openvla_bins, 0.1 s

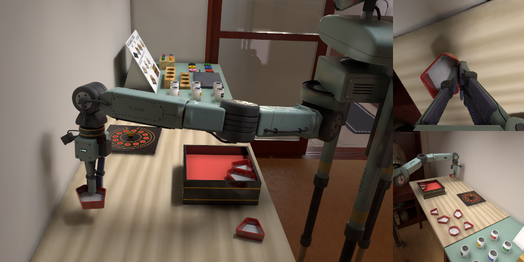R -277 148 930, -7 94 33, 25 -31 92, 2. Base. Camera 621, 4 -90 -43

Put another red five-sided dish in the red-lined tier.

144 116 134 128 111 119 0 128 128 128
